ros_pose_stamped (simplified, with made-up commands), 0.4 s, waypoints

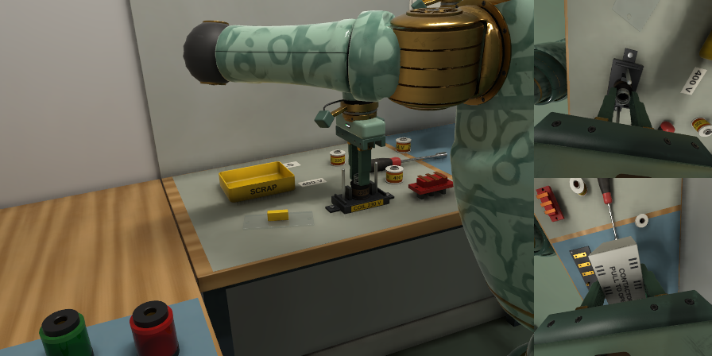R 545 -149 1019, -1 1 -100, 100 0 -1, 54. L 396 170 860, 0 1 -100, 100 0 0, 24. Base. Camera -384 592 1220, 89 -26 -37, -32 -95 -8
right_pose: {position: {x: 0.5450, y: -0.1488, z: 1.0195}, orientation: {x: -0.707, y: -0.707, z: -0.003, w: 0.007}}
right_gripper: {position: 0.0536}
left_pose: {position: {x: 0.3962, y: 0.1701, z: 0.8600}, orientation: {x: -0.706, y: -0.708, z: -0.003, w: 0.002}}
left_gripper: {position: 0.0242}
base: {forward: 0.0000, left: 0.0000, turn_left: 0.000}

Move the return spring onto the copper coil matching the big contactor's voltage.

right_pose: {position: {x: 0.5449, y: -0.1489, z: 1.0198}, orientation: {x: -0.707, y: -0.707, z: -0.003, w: 0.007}}
right_gripper: {position: 0.0435}
left_pose: {position: {x: 0.3958, y: 0.1696, z: 0.8686}, orientation: {x: -0.706, y: -0.708, z: -0.003, w: 0.002}}
left_gripper: {position: 0.0196}
base: {forward: 0.0001, left: 0.0001, turn_left: 0.000}
